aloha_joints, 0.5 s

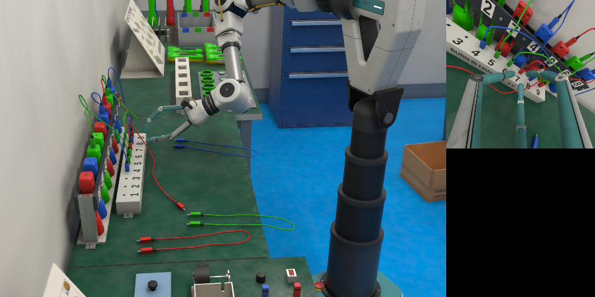R joints 61 69 -122 119 -20 -78 -149, 518 -412 92, 78 -40 -49, -38 -91 14, 28, tips 0 -21 200, 17 10 199, -18 10 199. Torso joints 448. Base. Camera 1041 1111 863, -41 -79 -45, -89 46 0
[1.064, 1.209, -2.128, 2.082, -0.358, -1.368, -2.600, 0.16, 0.000, -0.021, 0.200, 0.017, 0.010, 0.199, -0.018, 0.010, 0.199, 0.448, 0.000, 0.000, 0.000]

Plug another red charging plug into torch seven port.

[1.015, 0.999, -2.017, 2.375, -0.212, -1.813, -2.472, 0.17, 0.000, -0.022, 0.200, 0.018, 0.010, 0.200, -0.018, 0.011, 0.199, 0.447, 0.000, 0.000, 0.000]
